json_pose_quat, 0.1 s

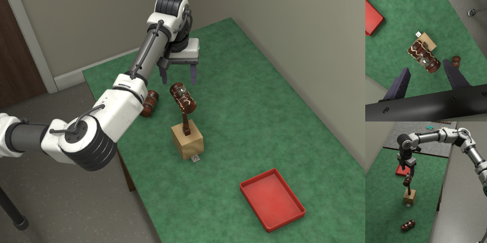R 751 12 307, -1 0 -100, -93 37 1, 65. Camera 557 -844 1189, 14 62 -77, 95 -30 -8
{"arm": {"position": [0.751, 0.012, 0.307], "rotation": [0.003, 0.559, -0.829, -0.003], "gripper": 0.065}}

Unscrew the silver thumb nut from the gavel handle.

{"arm": {"position": [0.753, 0.013, 0.287], "rotation": [0.002, 0.559, -0.829, -0.001], "gripper": 0.039}}
